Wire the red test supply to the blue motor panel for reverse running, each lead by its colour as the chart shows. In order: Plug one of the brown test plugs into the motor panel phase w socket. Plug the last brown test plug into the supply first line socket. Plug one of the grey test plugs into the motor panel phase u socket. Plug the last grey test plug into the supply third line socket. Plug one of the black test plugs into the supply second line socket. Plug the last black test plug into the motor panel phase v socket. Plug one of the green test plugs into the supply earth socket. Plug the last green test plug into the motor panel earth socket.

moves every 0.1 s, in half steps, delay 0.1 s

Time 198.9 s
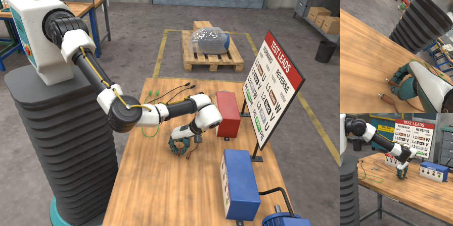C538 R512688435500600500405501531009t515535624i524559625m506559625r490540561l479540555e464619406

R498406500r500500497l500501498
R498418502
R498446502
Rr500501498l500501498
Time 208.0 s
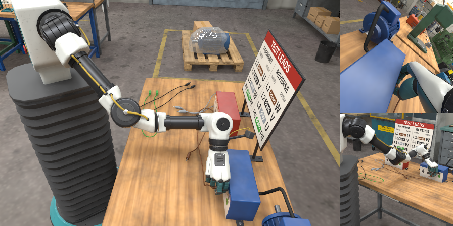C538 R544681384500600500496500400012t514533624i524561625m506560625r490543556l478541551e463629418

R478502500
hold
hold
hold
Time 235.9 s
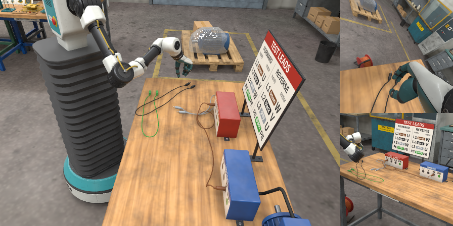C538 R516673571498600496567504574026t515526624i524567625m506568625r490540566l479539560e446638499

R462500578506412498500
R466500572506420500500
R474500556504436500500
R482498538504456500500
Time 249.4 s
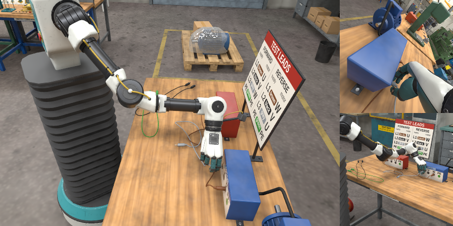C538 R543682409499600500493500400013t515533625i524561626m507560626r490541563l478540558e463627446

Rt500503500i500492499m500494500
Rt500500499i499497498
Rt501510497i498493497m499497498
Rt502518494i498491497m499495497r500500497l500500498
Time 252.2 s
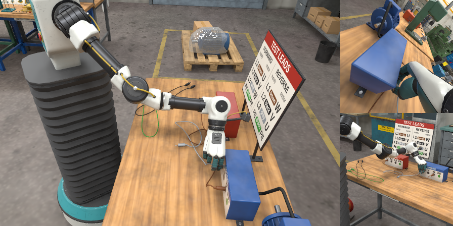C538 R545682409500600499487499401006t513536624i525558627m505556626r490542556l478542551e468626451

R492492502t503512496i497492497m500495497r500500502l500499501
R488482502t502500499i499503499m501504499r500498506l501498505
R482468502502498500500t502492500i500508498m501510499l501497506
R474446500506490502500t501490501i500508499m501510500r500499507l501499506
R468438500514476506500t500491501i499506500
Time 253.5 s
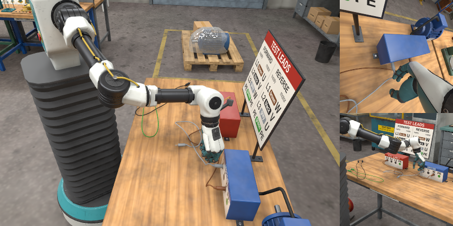C538 R535673419464590523561542433027t515526625i523567625m507568625r490540566l479539560e455605422

R490498550528408510500
R492498538524404506500
R492498524522404498500
R492496514522406492500
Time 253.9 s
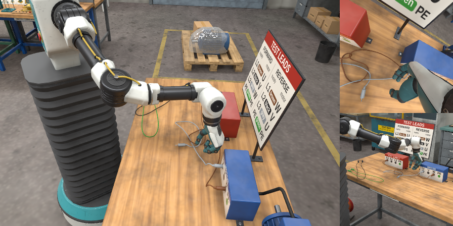C538 R533673427447584512583554485027t515526625i523567625m507568625r490540566l479539560e457608424

R492496502524410488500
R492496494524412486500
R490496490524414482500
R488496492524412480500
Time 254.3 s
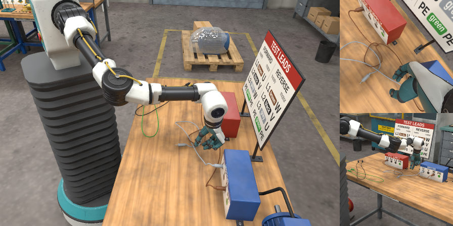C538 R532673426452587495579546541027t515526625i523567625m507568625r490540566l479539560e458606424

R484496494522412478500
R480496500522414476500
R476496502522414472500
R474494504526416470500
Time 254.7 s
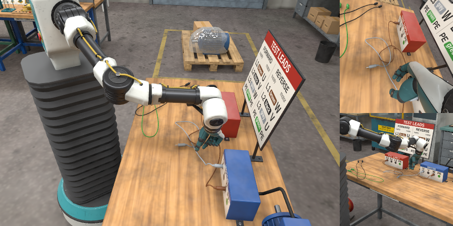C538 R531673425471595486548527583027t515526625i523567625m507568625r490540566l479539560e458603423

R474494506528418470500
R474496508528426472500
R480496510524442478500
R484496508518462486500
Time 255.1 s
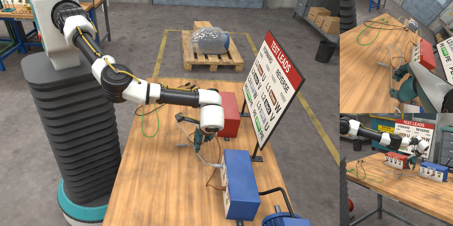C538 R528673426495600494504506600027t515526625i523567625m507568625r490540566l479539560e458602423

R490496506510480492500
hold
R494496502500498500500
hold
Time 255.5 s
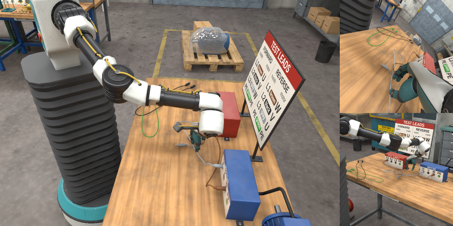C538 R527673427500600500491500600027t515526625i523567625m507568625r490540566l479539560e459603423

R496496504
hold
hold
B501504500
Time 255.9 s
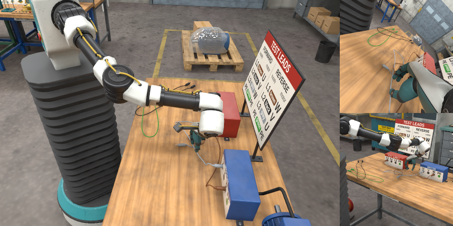C538 R527673427500600500491500600027t515526625i523567625m507568625r490540566l479539560e459603424

B502517501
B504533502
B506545502
B507547502
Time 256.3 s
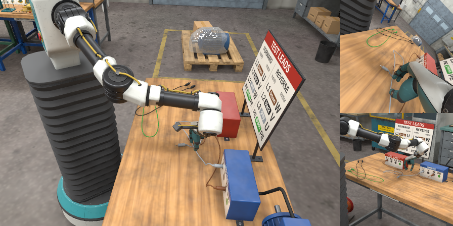C538 R525674434499600501491499600027t515526625i523567625m507568625r490540566l479539560e455602433

R488490508 B506539502
B504523502
hold
R508510484
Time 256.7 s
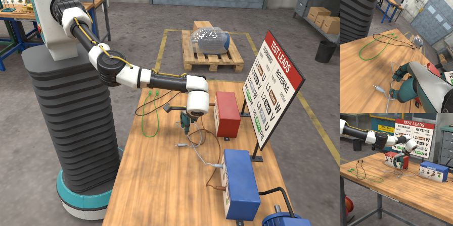C538 R517672450500600499490501600027t515526625i523567625m507568625r490540566l479539560e451604445

hold
hold
hold
hold
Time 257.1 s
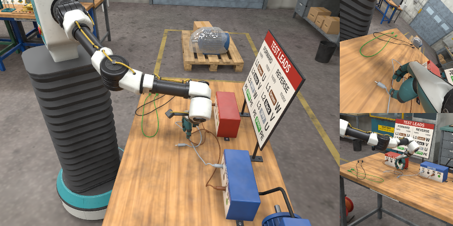C538 R520674447499600501490499600027t515526625i523567625m507568625r490540566l479539560e451603444

hold
hold
hold
hold
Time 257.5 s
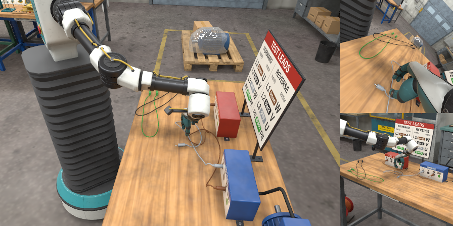C538 R519673448500600500490500600027t515526625i523567625m507568625r490540566l479539560e451603445

hold
R492506504
R488518502
R482538500500498500500
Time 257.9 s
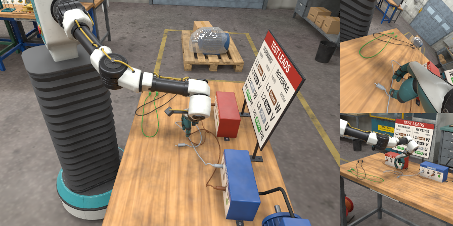C538 R519675448500600500490500600027t515526625i523567625m507568625r490540566l479539560e451604445

R482550498
R484556498
R486554500498498498500
R488544502
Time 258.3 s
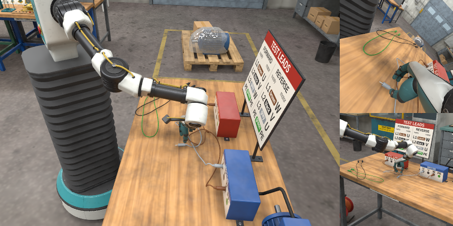C538 R516684447500600500489500599027t515526625i523567625m507568625r490540566l479539560e452611449

R492534502
R494522502
R496514504
hold
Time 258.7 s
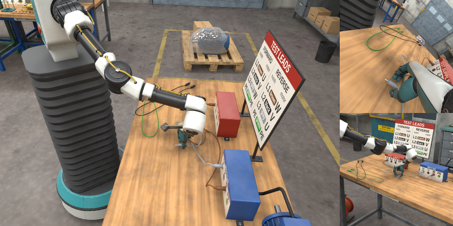C538 R516691447500600500489500599027t515526625i523567625m507568625r490540566l479539560e454614453

R494498504500500500500
hold
R494496504
Rt500501500
Rt500506500i500496500m499495500
hold
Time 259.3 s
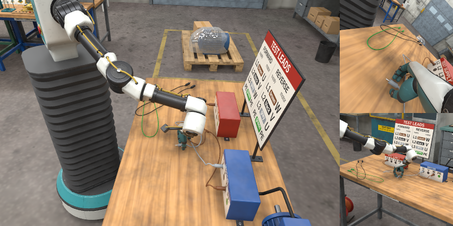C538 R516692447500600500488500599026t515526625i523567625m507568625r490540566l479539560e455615454

Rt500506500i500496501m500495500
Rt500506500i500496501m500495500
Rt500506500i500495500m500495500
Rt500507499i500493499m500495499
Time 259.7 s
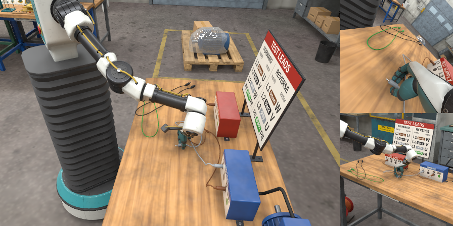C538 R516692446500600500488500599014t515532625i524562626m506561626r490540566l479539560e455615454

Rt500503499i500493499m500499499
Rt500505499i500499500m500499500
Rt501510497i499498499m500497499r500500499l500500499
Rt502515496i499496498m500494498r500500497l501500497
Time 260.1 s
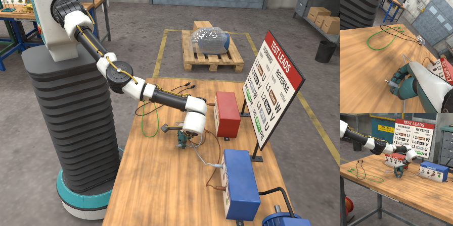C538 R516692447500600500488500599011t515533625i524558626m506559626r490540566l479539560e455615454

Rt502516495i499493497m500493497
Rr500500497l501501497
R496490504m499493497r500500497l501501497
R496480504
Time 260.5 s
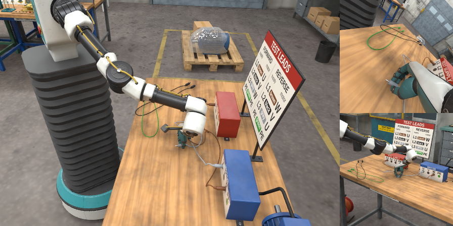C538 R516692446500600500488500599009t515535625i524558625m507559626r490540562l479539556e455615454

R500454504498506500500r500500497l500500498
R508426506496514502500
R522422512492532504500r500501497l500500498
R540448520488554508500
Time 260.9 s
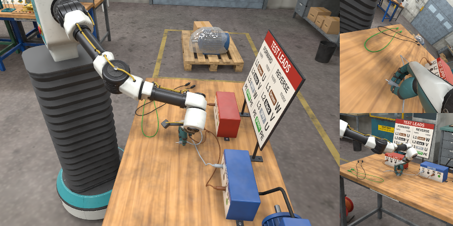C538 R517683447499600498494502600009t515535625i524558625m506559626r490540559l479540554e450607446

R552478528486572508500
R556492534488580508500r499501499l500501499
R550494538490578506500
R542494540492576504500
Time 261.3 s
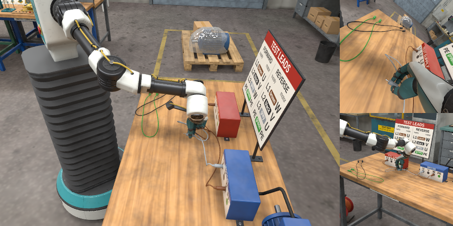C538 R527679451491599492537511592009t515535625i524558625m506559626r490542557l479540552e449605443

R534492540492572502500r500501499l500501499
R526492540492570500500
R520492542492564498500
R514492544492560498500
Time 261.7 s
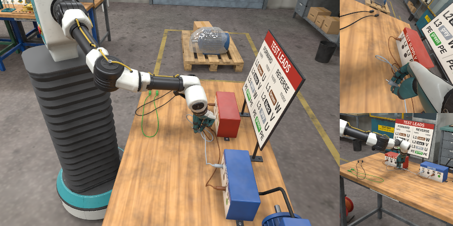C538 R533678458485599492574516566009t515535625i524558625m506559626r490543556l478542551e446603441

R510492546494558496500
R508492546494560496500
R504490544492566496500
R502488540492574496500
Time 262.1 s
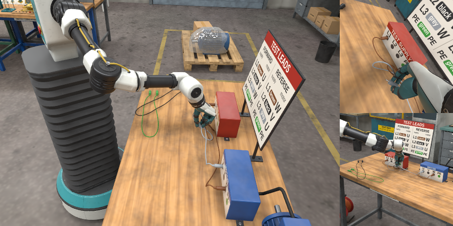C538 R535678466484599494593517533009t515535625i524558625m506559626r490543556l478542551e444609442

R500484530492580494500
R496484516492582494500
R490482498494582494500
R484480480496582492500
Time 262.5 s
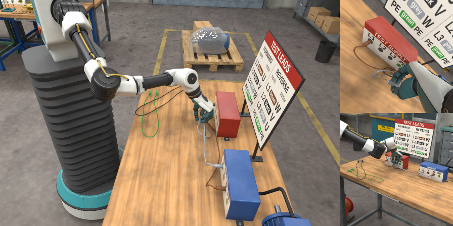C538 R535675471485599497598514483009t515535625i524558625m506559626r490543556l478542551e442621448

R478478462496582492500
R470480446496582490500
R466480438494580490500
R466484434494582490500
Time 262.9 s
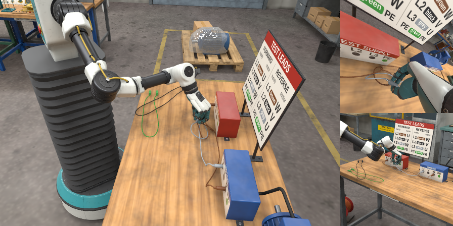C538 R531672464491600501577508436009t515535625i524558625m506559626r490543556l478542551e441619446

R468490440494580492500
R470496444496582492500
R470502452496580494500
R472506456496578496500
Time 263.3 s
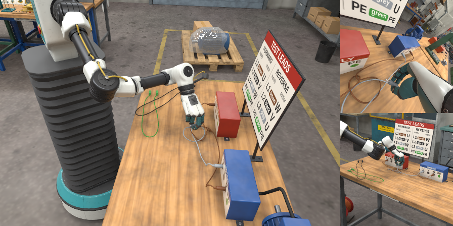C538 R526671452498600501535502406009t515535625i524558625m506559626r490543556l478542551e441620447

R476510466496566498500
R484508478498548498500
R490506488498528500500
R494500496
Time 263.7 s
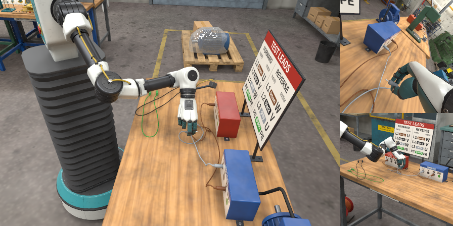C538 R522673446500600500497500400009t515535625i524558625m506559626r490543556l478542551e443625452

hold
hold
hold
B501501500
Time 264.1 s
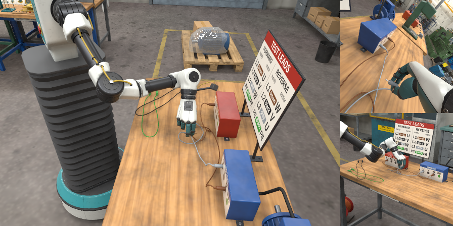C538 R522673446500600500494500400009t515535625i524558625m506559626r490543556l478542551e444625453

B506506500
B516515500
B527525499
B537533499
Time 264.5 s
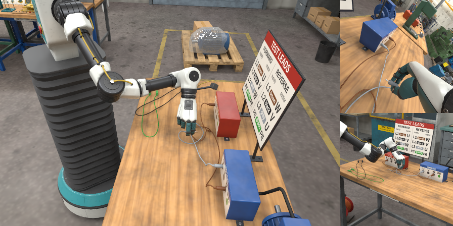C538 R523673452500600500494500400009t515535625i524558625m506559626r490543556l478542551e446626461

B543539499
B545541499
B542539499
B536533499
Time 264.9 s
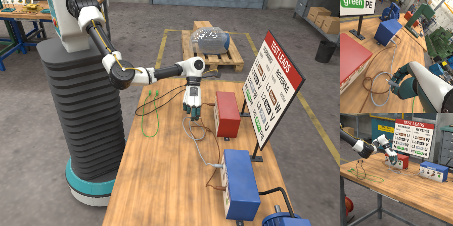C538 R531673477500600499494499400009t515535625i524558625m506559626r490543556l478542551e452626483

B527525499
B516515499
hold
hold
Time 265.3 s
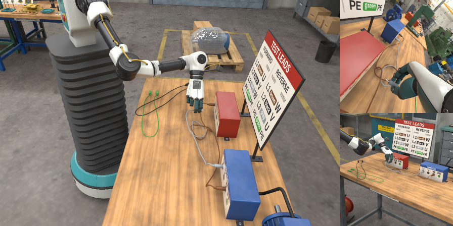C538 R533673486499600499493499400009t515535625i524558625m506559626r490543556l478542551e454625493

hold
hold
hold
hold
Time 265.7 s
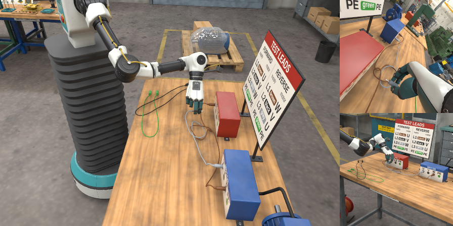C538 R533673485500600500494500400009t515535625i524558625m506559626r490543556l478542551e454625493

hold
hold
hold
hold
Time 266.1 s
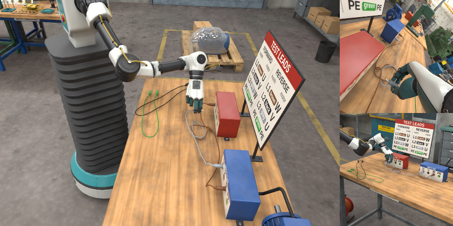C538 R533673485500600500494500400009t515535625i524558625m506559626r490543556l478542551e454626493

hold
hold
hold
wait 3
R508504500
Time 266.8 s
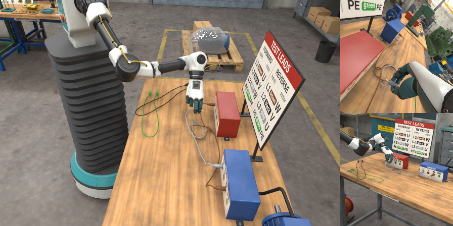C538 R533673485500600500494500400009t515535625i524558625m506559626r490543556l478542551e454625493

R518514500
R534526498
R542532498
R536528498
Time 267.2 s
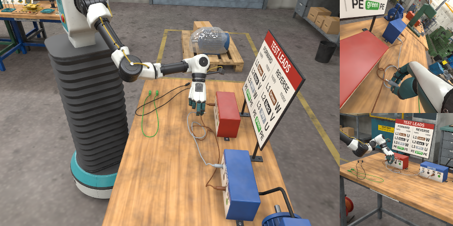C538 R538678484499600500493500400009t515535625i524558625m506559626r490543556l478542551e458630502

R524518500
R510506500
R502500502500500498500
R498498502
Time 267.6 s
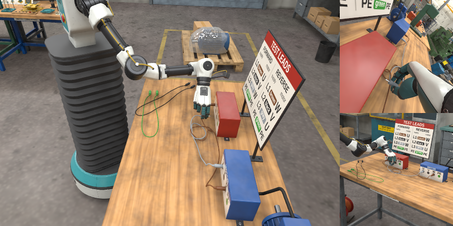C538 R541681484500600500494500400009t515535625i524558625m506559626r490543556l478542551e461632507

hold
hold
R508496500500498498500
R518496498498496498500
R526496498
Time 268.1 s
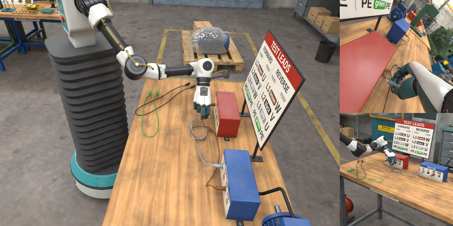C538 R542681484500600500494500400009t515535625i524558625m506559626r490543556l478542551e462632508

R526496500
R522496500500498500500
R516496502
R512496502
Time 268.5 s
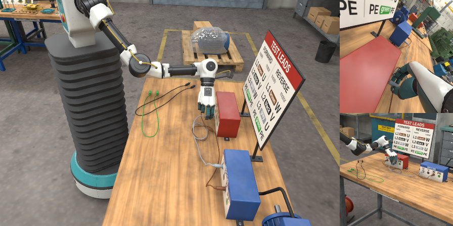C538 R547681484500600500496500400009t515535625i524558625m506559626r490543556l478542551e466631513

R508494502
R506494500
hold
hold
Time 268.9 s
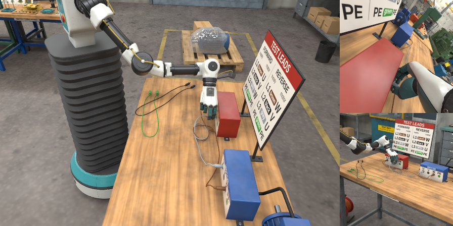C538 R549681484500600500496500400009t515535625i524559625m506559626r490543556l478542551e468631515

hold
R504496504
R508494504
R510494504
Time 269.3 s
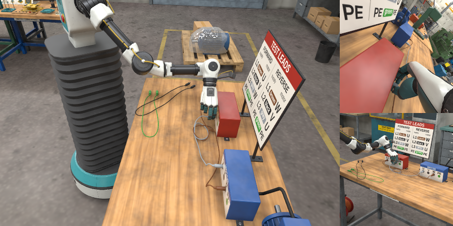C538 R549681484500600500496500400009t514535625i524559625m506559626r490543556l478542551e469631516

R510494504500500498500
R508496504
hold
hold
